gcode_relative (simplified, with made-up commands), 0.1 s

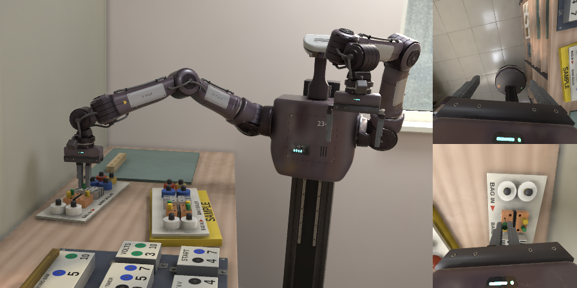R 495 -656 88, 0 0 -100, 27 -96 0, 11. L 493 137 318, 0 0 -100, 0 -100 0, 110. Base. Camera 1749 155 560, -93 -29 -22, -30 95 5

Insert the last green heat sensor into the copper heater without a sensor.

T1 G91 G1 X0.0 Y0.0 Z-3.0 A0.0 B0.0 C0.0 S8.1
